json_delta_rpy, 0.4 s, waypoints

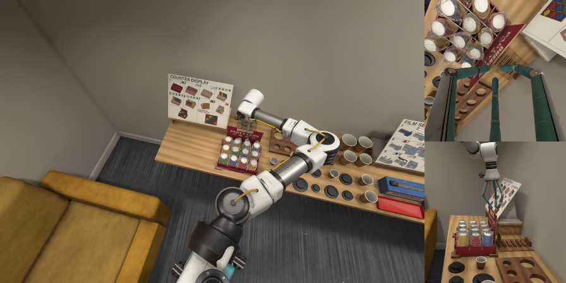R 182 -764 229, 4 -18 -98, 43 -88 18, 26, tips 0 -20 200, 17 9 200, -17 10 200. Base. Head -59 60. Camera 5 -71 1217, 26 -43 -86, -86 -52 0

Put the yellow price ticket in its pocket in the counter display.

{"arm": {"position": {"x": 0.7, "y": -10.2, "z": 3.8}, "rotation": {"roll": 4.6, "pitch": 6.2, "yaw": 44.3}, "thumb": {"thumb_x": 0.0, "thumb_y": -0.2, "thumb_z": 0.2}, "index": {"index_x": 0.3, "index_y": 0.1, "index_z": 0.1}, "middle": {"middle_x": 0.2, "middle_y": -0.5, "middle_z": -0.4}}, "base": {"forward": 0.0, "left": 0.2, "turn_left": 0.0}}
